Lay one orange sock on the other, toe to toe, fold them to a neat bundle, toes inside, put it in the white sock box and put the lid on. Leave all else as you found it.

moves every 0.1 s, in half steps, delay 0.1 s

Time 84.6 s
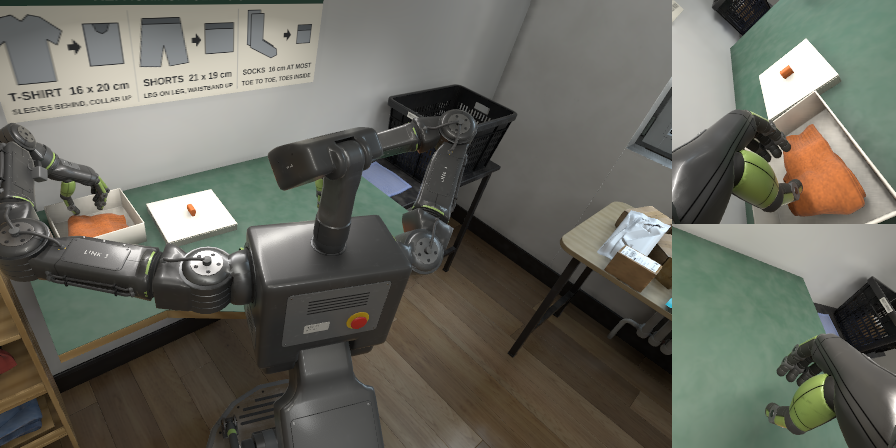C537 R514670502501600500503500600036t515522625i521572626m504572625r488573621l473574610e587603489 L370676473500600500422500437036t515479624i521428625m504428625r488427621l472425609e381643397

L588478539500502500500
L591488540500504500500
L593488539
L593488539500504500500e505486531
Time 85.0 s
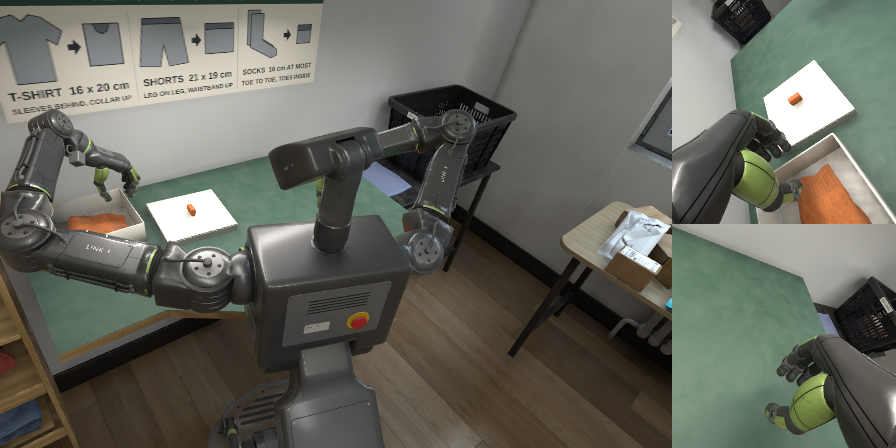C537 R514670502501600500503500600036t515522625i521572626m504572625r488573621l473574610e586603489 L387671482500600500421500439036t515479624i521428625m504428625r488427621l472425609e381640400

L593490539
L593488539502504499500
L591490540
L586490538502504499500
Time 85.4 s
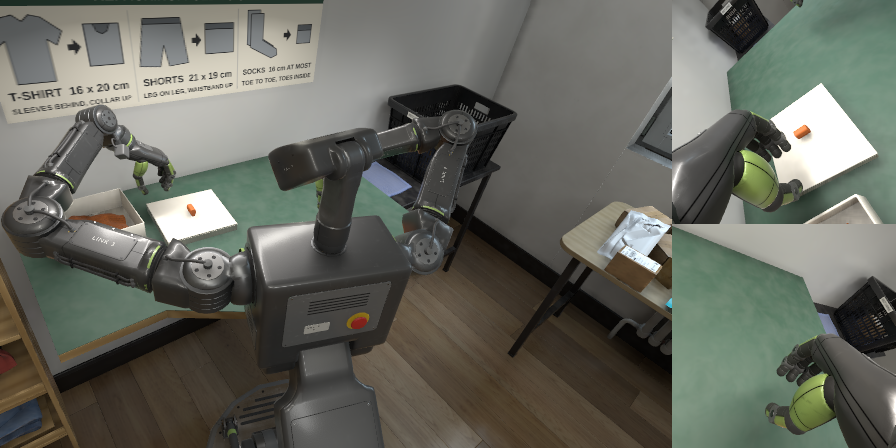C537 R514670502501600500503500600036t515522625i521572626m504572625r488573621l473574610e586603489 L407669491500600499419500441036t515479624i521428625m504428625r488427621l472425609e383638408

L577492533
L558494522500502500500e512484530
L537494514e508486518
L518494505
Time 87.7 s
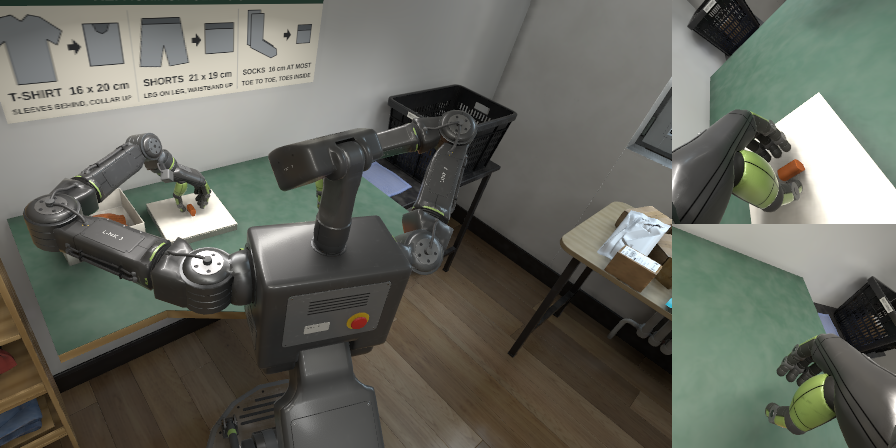C537 R514670502501600500503500600036t515522625i521572626m504572625r488573621l473574610e586603489 L425688499500600500418500443036t515479624i521428625m504428625r488427621l472425609e385643417

L501502497
hold
hold
Lt501494500i500508500m500507500
Lt501486500i501508501m500508501
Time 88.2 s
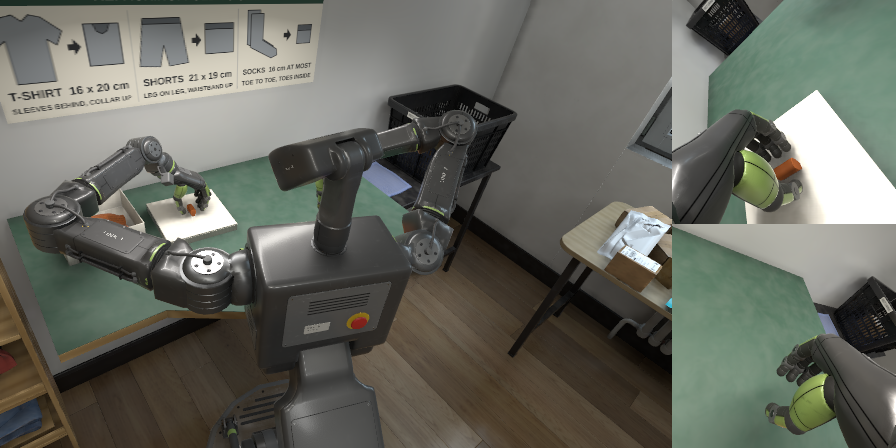C537 R514670502501600500503500600036t515522625i521572626m504572625r488573621l473574610e586603489 L425690499500600500418500443036t515479624i521428625m504428625r488427621l472425609e384644416

Li501508501m500509501
Li500508500m500508500
Lt500496500
Lt500497500m500506499
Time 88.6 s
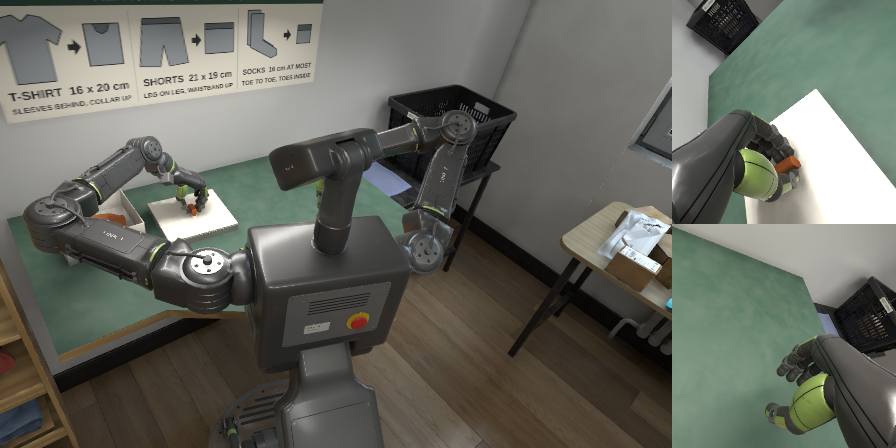C537 R514670502501600500503500600036t515522625i521572626m504572625r488573621l473574610e586603489 L425690499500600500418500443014t516467624i521438626m504438626r488427621l472425609e384644416

Lt500495499i499506498m500507497
L502498499t500492498i499508497m501508496
Lt500489497i500509497m501509496
Lt501486496i500509497
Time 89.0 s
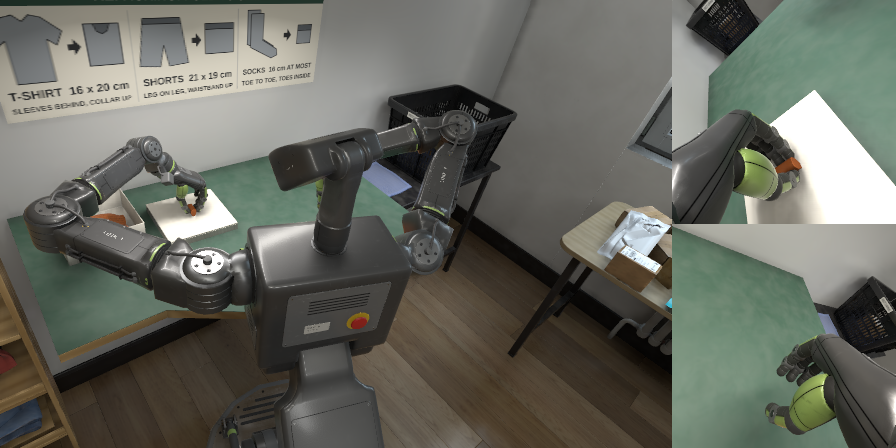C537 R514670502501600500503500600036t515522625i521572626m504572625r488573621l473574610e586603489 L425690499500600500418500443011t516468625i521441626m504442625r488427621l472425609e384644416

Lt501483495
hold
L502496499
L502484499e501490502
L503468501503500501500e501484502
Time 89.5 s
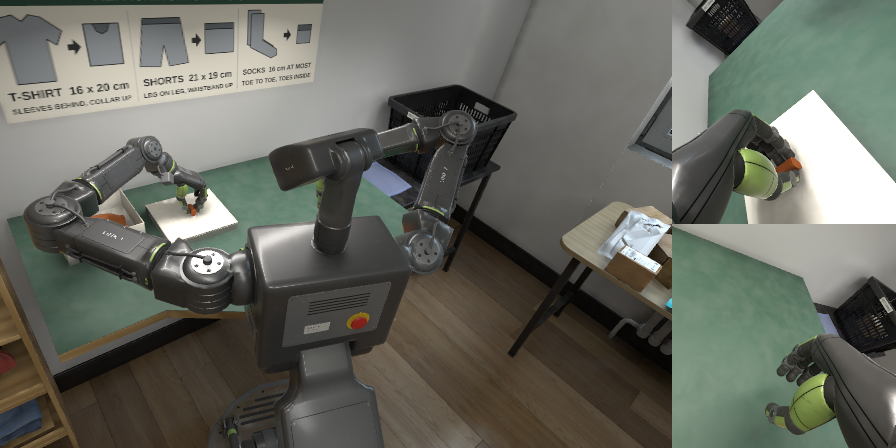C537 R514670502501600500503500600036t515522625i521572626m504572625r488573621l473574610e586603489 L425689499500600500418500443010t516467625i521442625m504442625r488427621l472425609e384644416

L503446501e502476499
L501428497
L493416494
L480416490
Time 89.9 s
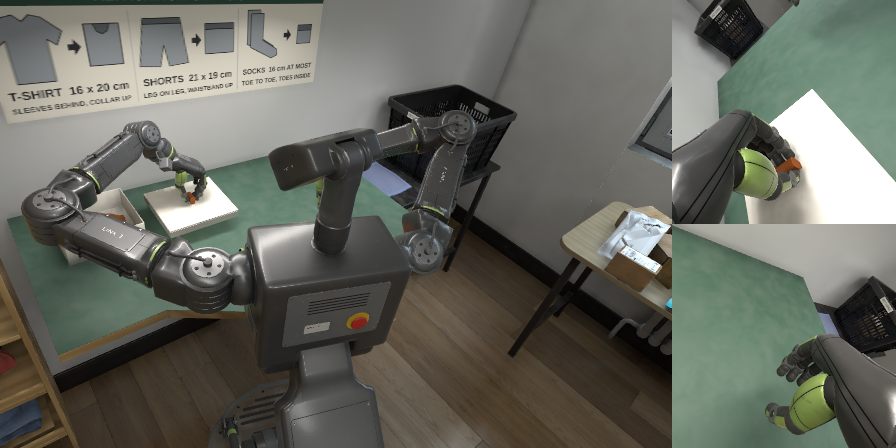C537 R514670502501600500503500600036t515522625i521572626m504572625r488573621l473574610e586603489 L425677499500600501418500443010t516467625i521442625m504442625r488427621l472425609e385639416

L452444476
L424474464500498500500
L411490460500496500500e488504455
L410496458498496501500e490506454
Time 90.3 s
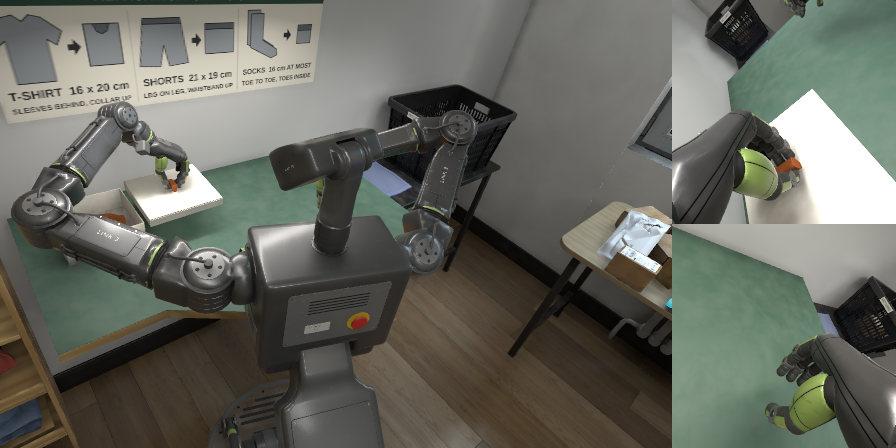C537 R514670502501600500503500600036t515522625i521572626m504572625r488573621l473574610e586603489 L412667493500600501418500442010t516467625i521442625m504442625r488427621l472425609e384637412

L413498459498496501500e492506464
L412500461500496500500e494506468
L412500461500496500500e496508471
L413500459498496501500e498504472
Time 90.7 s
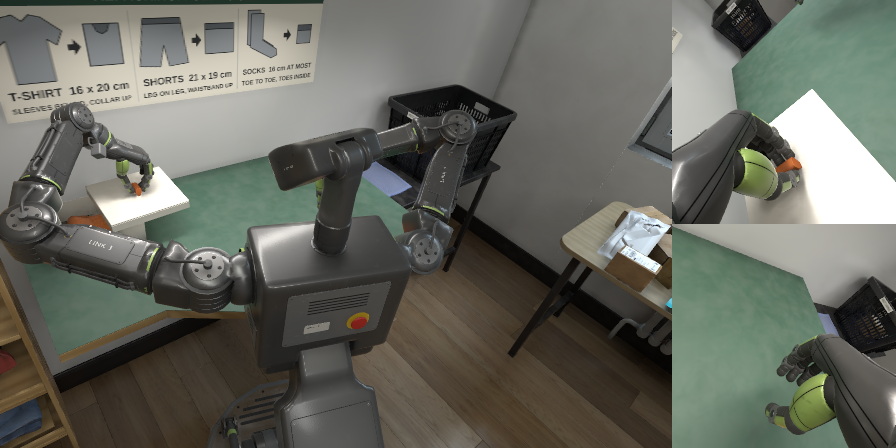C537 R514670502501600500503500600036t515522625i521572626m504572625r488573621l473574610e586603489 L392667485500600501420501440010t516467625i521442625m504442625r488427621l472425609e382638403

L418502461498496501500
L426502464501496502500
L443506471
L460506481
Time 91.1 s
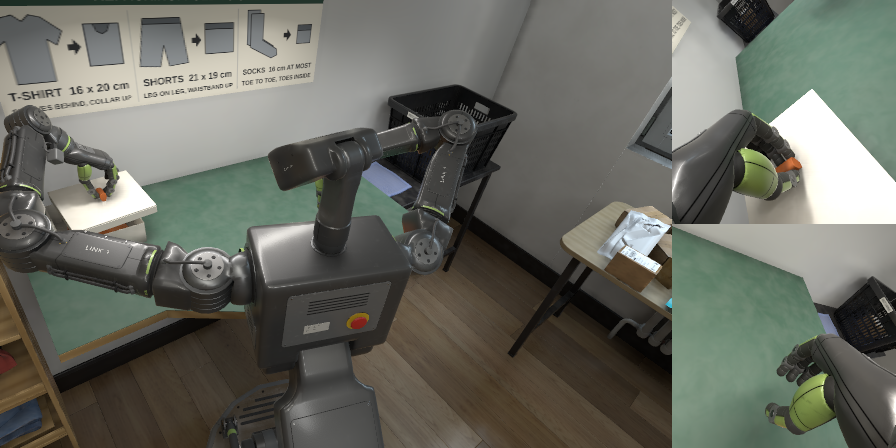C537 R514670502501600500503500600036t515522625i521572626m504572625r488573621l473574610e587603489 L375669476500600501422501437010t516467625i521442625m504442625r488427621l472425609e381639399

L481502491
hold
hold
hold
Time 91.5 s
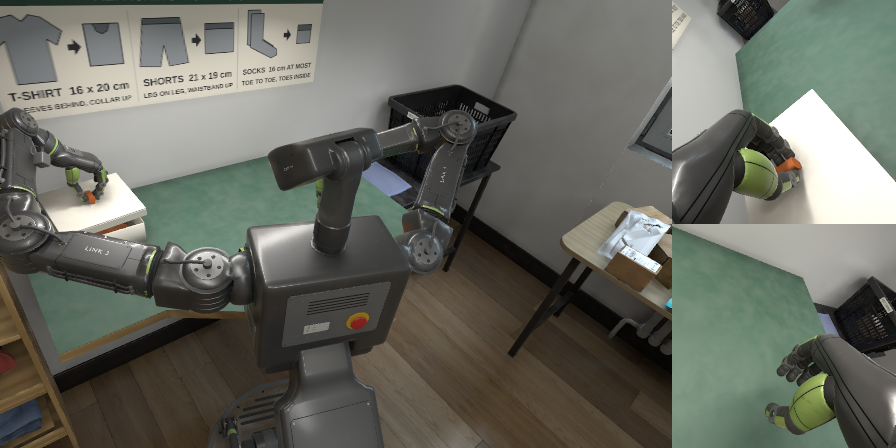C537 R514670502501600500503500600036t515522625i521572626m504572625r488573621l473574610e587603489 L371670475500600501422501438010t516467625i521442625m504442625r488427621l472425609e381640398

hold
hold
L504496500
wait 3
L503506497499506503500
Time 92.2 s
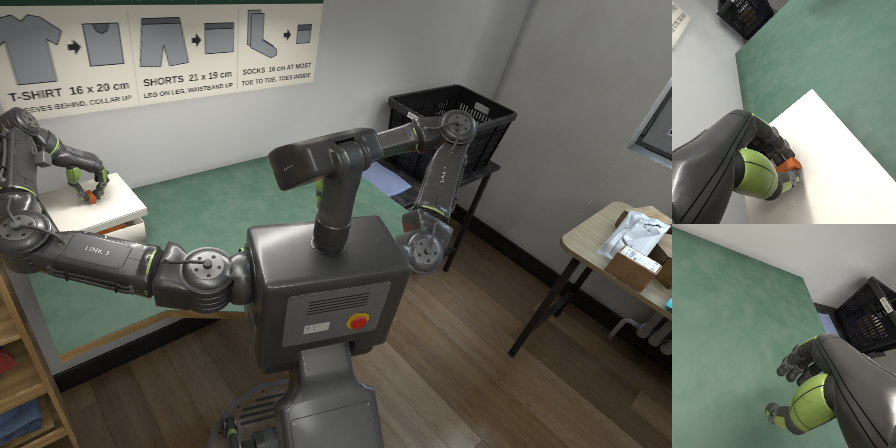C537 R514670502501600500503500600036t515522625i521572626m504572625r488573621l473574610e587603489 L371670475500600501422500438010t516467625i521442625m504442625r488427621l472425609e381640398

L504514494497510503500
L505516496497508503500
L504514498
L504514498499502503500
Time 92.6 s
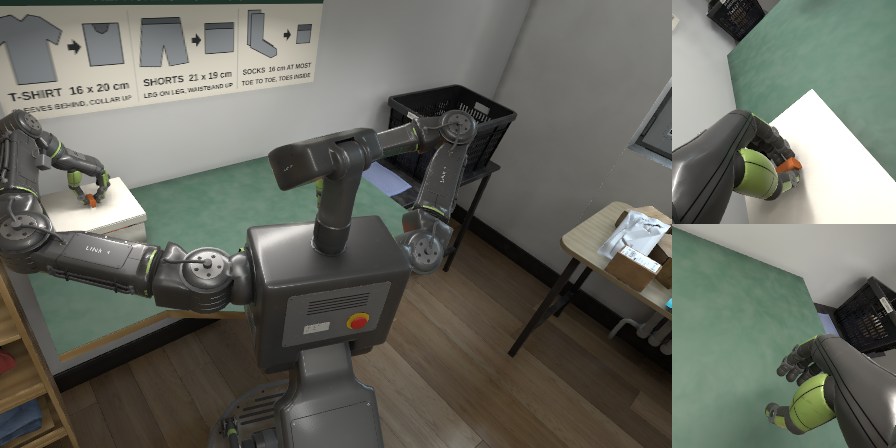C537 R514670502501600500503500600036t515522625i521572626m504572625r488573621l473574610e587603489 L371672474498600499419498442010t516467625i521442625m504442625r488427621l472425609e381640399

L504512498
L504514498500500500500
L501516497
L501516497
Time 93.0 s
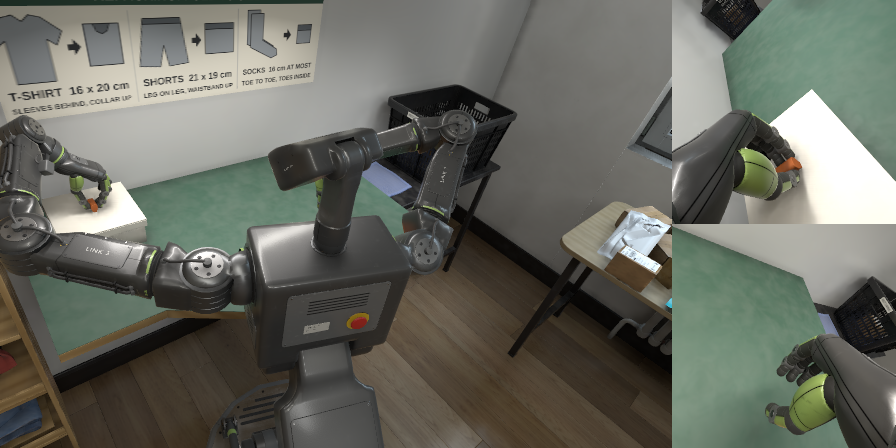C537 R514670502501600500503500600036t515522625i521572626m504572625r488573621l473574610e587603489 L371676474497600499418497442010t516467625i521442625m504442625r488427621l472425609e381642398

L502514499
L504508498
hold
hold
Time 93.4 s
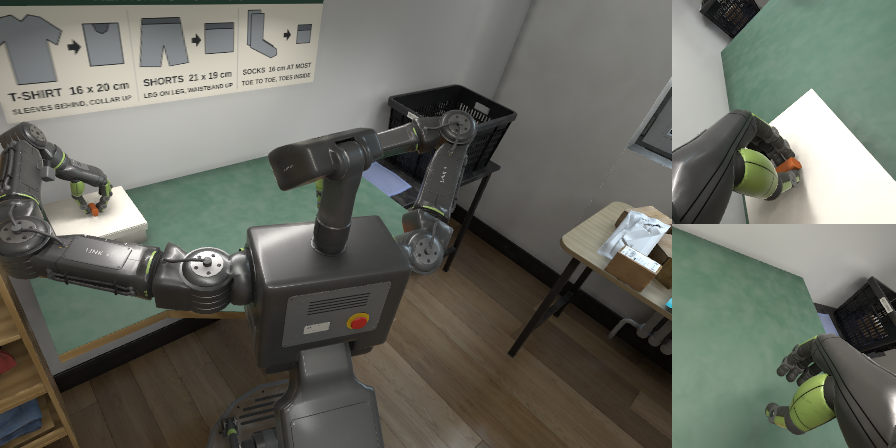C537 R514670502501600500503500600036t515522625i521572626m504572625r488573621l473574610e587603489 L371679474497600499419497442010t516467625i521442625m504442625r488427621l472425609e381643398

Lt498498499i500501500m500499500
Lt499499500i500501500m500499500
Lt500501500i500499500r500499500l500499500
Lt501502500i500497500m500498500r500496500l500496500
Lt501504500i500495500m500495500r500494500l500494500
